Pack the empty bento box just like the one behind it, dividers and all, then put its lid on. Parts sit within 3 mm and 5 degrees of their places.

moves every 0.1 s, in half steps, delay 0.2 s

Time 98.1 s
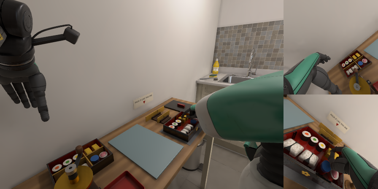C520 R576613433487598512428482567000t533578595i529610621m505540564r490538559l478538555e670585366 L434535328500600500566500425096t515512623i521394624m504394625r487393622l472396602e458544249

R500474500
R500468500
R500476500
hold
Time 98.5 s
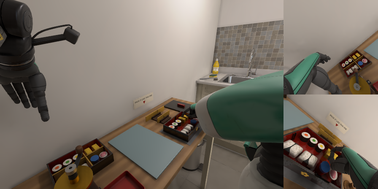C520 R576611433487598512428482567000t533578595i528610621m505540564r490538559l478538555e669585367 L434535328500600500566500425096t515512623i521394624m504394625r487393622l472396602e458544249

hold
hold
R496510495
R492522490
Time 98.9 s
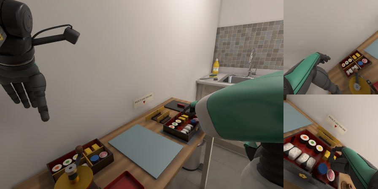C520 R576607433487598512428482567000t533578595i528610621m505540564r490538559l478538555e669585367 L434535328500600500566500425096t515512623i521394624m504394625r487393622l472396602e458544249

R493526492
R497520497
R500512500
hold
